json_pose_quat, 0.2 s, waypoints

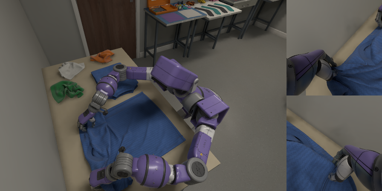R 682 -146 833, 3 0 -100, 100 0 3, 32, tips 15 23 125, 21 71 125, 4 71 125, -13 71 121. L 712 192 875, 6 -2 -100, -94 34 -7, 0, tips 17 -47 121, 24 -58 126, 5 -54 124, -13 -49 121. Base. Camera 664 480 1697, -34 -60 -73, -88 48 2
{"right": {"position": [0.682, -0.146, 0.833], "rotation": [0.011, 0.706, 0.708, 0.012], "gripper": 0.032, "thumb": [0.015, 0.023, 0.125], "index": [0.021, 0.071, 0.125], "middle": [0.004, 0.071, 0.125], "ring": [-0.013, 0.071, 0.121]}, "left": {"position": [0.712, 0.192, 0.875], "rotation": [0.020, -0.572, 0.819, -0.027], "gripper": 0.000, "thumb": [0.017, -0.047, 0.121], "index": [0.024, -0.058, 0.126], "middle": [0.005, -0.054, 0.124], "ring": [-0.013, -0.049, 0.121]}, "base": [0.000, 0.000, 0.000]}

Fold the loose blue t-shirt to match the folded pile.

{"right": {"gripper": 0.026, "thumb": [0.015, 0.026, 0.125], "index": [0.021, 0.068, 0.125], "middle": [0.004, 0.069, 0.125], "ring": [-0.013, 0.069, 0.121]}, "left": {"thumb": [0.020, -0.075, 0.104], "index": [0.019, -0.033, 0.114], "middle": [0.005, -0.045, 0.120]}}
